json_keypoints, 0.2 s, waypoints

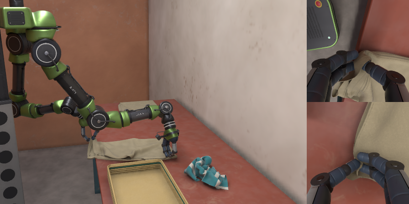R 606 -405 827, 0 9 -100, 4 100 9, 0, tips 0 -5 141, 12 7 144, -12 8 145. L 345 -24 844, 15 -11 -98, 97 -19 17, 0, tips 0 5 142, 12 -8 145, -12 -8 145. Base. Camera -295 -1588 1539, 54 80 -28, 83 -56 0
{"right": {"points": [605.7, -415.8, 946.8, 605.1, -415.0, 826.4, 605.9, -395.0, 828.2], "thumb": [0.0, -4.6, 141.1], "index": [11.5, 7.4, 144.4], "middle": [-11.5, 7.9, 144.8]}, "left": {"points": [326.9, -10.4, 961.5, 354.5, -25.5, 845.3, 335.1, -21.6, 841.9], "thumb": [0.0, 5.5, 141.8], "index": [11.5, -7.6, 144.8], "middle": [-11.5, -8.2, 144.9]}, "base": [0.0, 0.0, 0.000]}

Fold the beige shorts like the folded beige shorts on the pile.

{"right": {"points": [610.0, -425.7, 954.0, 609.8, -420.9, 833.7, 610.5, -401.1, 836.1], "thumb": [0.0, 8.1, 134.6], "index": [11.5, -5.5, 138.5], "middle": [-11.5, -5.2, 138.7]}, "left": {"points": [326.6, -10.1, 961.7, 354.2, -25.2, 845.4, 334.8, -21.4, 842.0], "thumb": [0.0, -8.6, 134.3], "index": [11.5, 5.2, 138.8], "middle": [-11.5, 5.4, 138.7]}, "base": [0.0, 0.1, 0.001]}
